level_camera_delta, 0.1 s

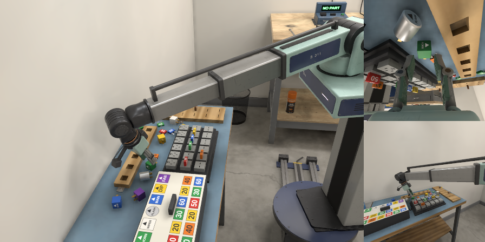R -167 715 866, 26 91 33, -79 0 62, 37. Base. Camera 1588, -3 54 84, 100 6 0

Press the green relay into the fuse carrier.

R500511500 B500500500
